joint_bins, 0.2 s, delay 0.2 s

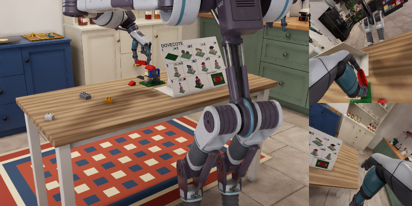R joints 39 145 -49 141 48 -4 74, 406 -489 352, 0 0 -100, 100 0 0, 119, tips 21 -14 152, 30 130 154, 6 130 155. L joints 108 48 -99 93 123 -79 -99, 629 194 157, -1 -2 -100, 72 69 -2, 37, tips 21 -18 153, 22 -95 155, 9 -56 78. Torso joints 457. Base. Camera -1159 608 594, 90 -25 -35, -26 -97 0

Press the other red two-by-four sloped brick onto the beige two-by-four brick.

128 130 129 129 129 129 128 255 128 128 128 128 128 128 128 128 128 128 109 127 109 128 114 108 46 130 128 128 128 128 128 128 128 128 127 128 128 128
